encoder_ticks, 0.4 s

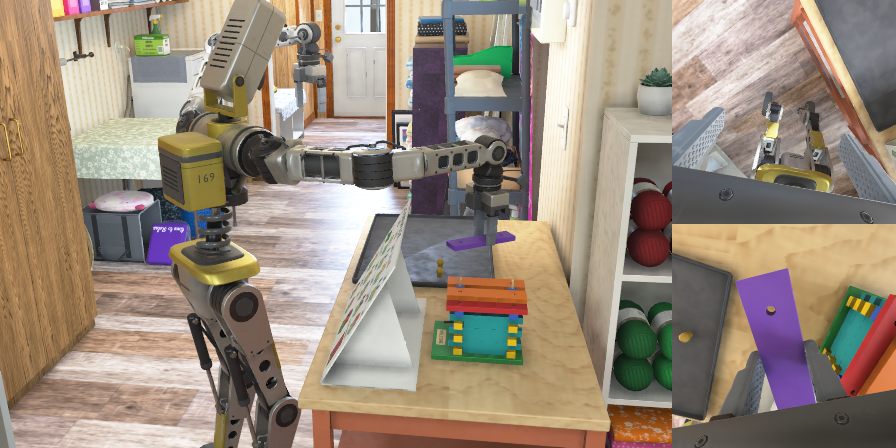R joints 117 78 -119 73 -84 90 6, 409 -561 186, 0 1 -100, -23 -97 -1, 39. L joints 141 33 -109 96 -48 97 -121, 381 133 403, 0 0 -100, 0 -100 0, 110. Torso joints 471. Base. Camera -773 -1686 797, 53 78 -34, 82 -57 -3
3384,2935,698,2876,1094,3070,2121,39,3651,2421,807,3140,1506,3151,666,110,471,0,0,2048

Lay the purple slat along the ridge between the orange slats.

3414,3051,737,2807,1013,3123,2217,29,3652,2421,806,3140,1506,3151,666,110,471,0,0,2048
